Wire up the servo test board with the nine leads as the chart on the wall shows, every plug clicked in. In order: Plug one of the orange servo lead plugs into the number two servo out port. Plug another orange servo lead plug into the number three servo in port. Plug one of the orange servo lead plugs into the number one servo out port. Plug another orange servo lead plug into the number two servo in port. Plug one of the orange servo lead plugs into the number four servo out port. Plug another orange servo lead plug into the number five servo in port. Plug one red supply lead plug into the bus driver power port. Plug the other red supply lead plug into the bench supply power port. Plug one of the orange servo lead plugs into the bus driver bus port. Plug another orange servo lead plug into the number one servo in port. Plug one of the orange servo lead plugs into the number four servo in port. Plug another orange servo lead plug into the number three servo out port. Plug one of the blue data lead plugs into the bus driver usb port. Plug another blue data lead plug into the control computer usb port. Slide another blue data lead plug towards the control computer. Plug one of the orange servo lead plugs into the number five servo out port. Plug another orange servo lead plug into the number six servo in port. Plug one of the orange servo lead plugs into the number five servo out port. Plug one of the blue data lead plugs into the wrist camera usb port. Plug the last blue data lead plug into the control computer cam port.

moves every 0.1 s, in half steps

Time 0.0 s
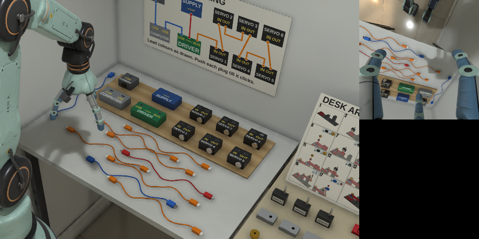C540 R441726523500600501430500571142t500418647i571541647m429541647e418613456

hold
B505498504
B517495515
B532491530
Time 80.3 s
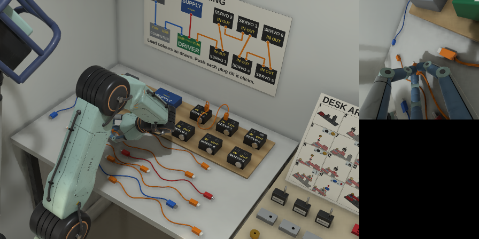C540 R456781567432560543551580468010t500487642i512495644m489495644e461684492

R500464500
R500478500
hold
hold
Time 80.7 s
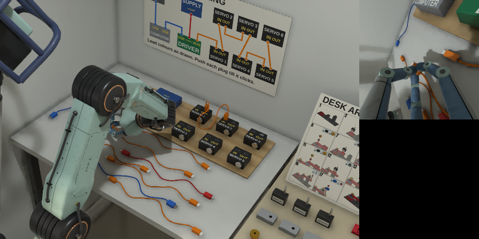C540 R456777567432560543551580468010t500487642i512495644m489495644e459682490

R510484504496488491500
R518468504491478480500
R526466504487474476500
R530470504488472474500
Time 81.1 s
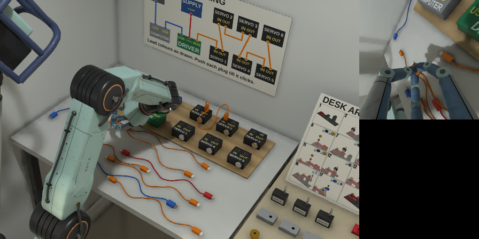C540 R461771567436572528566569472010t500487642i512495644m489495644e458682490

R534474506490472475500
R534478506491472476500
R536480506492472474500
R539482505495472474500
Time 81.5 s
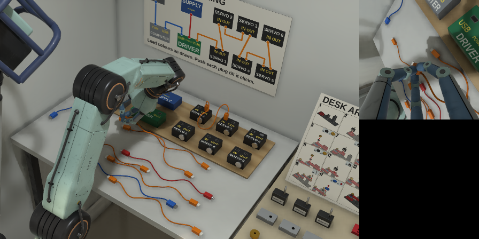C540 R469767568448585510583553484010t500487642i512495644m489495644e459684493

R536484506495474474500
R537486504496474472500
R537486504498474473500
R537486504501472472500
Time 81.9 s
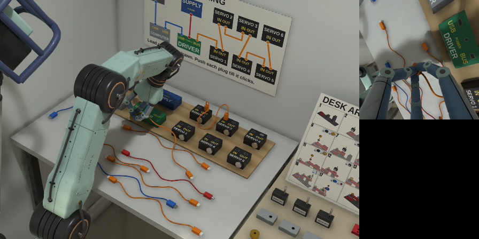C540 R478764568465594500594535500010t500487642i512495644m489495644e459685496

R537488504502472473500
R537490504502472473500
R540490503503474472500
R540492503505474473500
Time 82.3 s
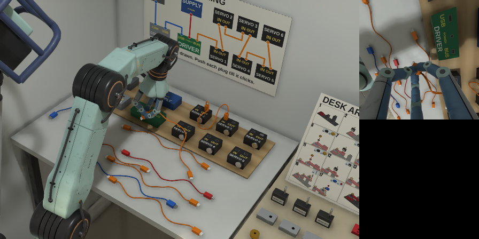C540 R487762569485599497597515520010t500487642i512495644m489495644e458685496

R538492502507472474500
R538492502507472474500
R538492502509474473500
R538494502511474474500
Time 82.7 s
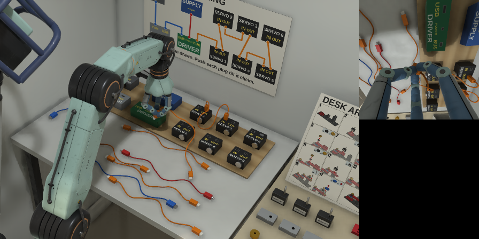C540 R496760570505600501591495540010t500487642i512495644m489495644e456683493

R539496501513474475500
R541498502513474475500
R542498500515472476500
R540500499515472476500
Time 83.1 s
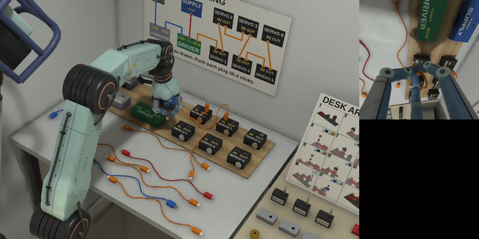C540 R506760570521597514579475556010t500487642i512495644m489495644e454680488

R539502501516474477500
R541504502518474478500
R542506500520474479500
R540510499520474482500
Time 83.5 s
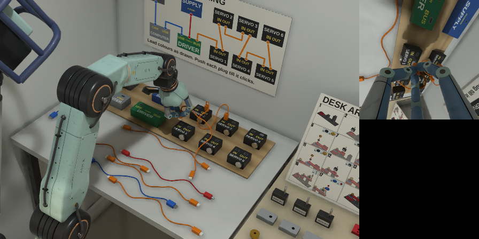C540 R515761571532589532561455565010t500487642i512495644m489495644e452678482

R538516500520472482500
R535522500520474482500
R526526500513486489500
R517528499508494495500
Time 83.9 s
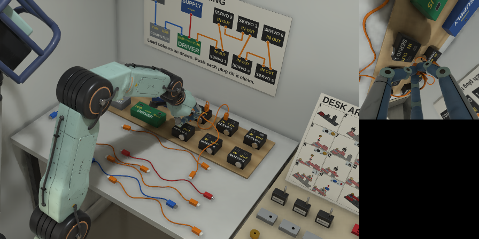C540 R522765571534582546546442567010t500487642i512495644m489495644e452677481

R507520500
R501506498500500500500
hold
hold
